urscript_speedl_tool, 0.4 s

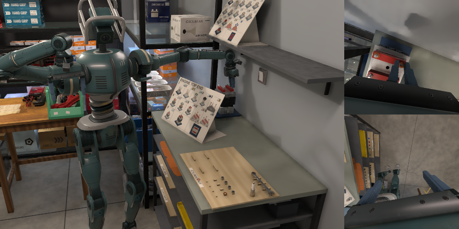R -410 424 1176, 0 100 0, -82 0 -58, 110. L 407 632 1971, 17 98 6, 38 -1 -92, 15. Base. Camera 842, 0 40 92, 100 -1 0

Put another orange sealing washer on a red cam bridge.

speedl(in_tool([0.000, 0.000, 0.000, 0.00, 0.00, 0.00]), a=5) # right
rq_move(0) # right
speedl(in_tool([-0.003, 0.001, 0.013, 0.00, 0.00, 0.00]), a=5) # left
rq_move(235) # left
set_base([0.000, 0.000, 0.000])
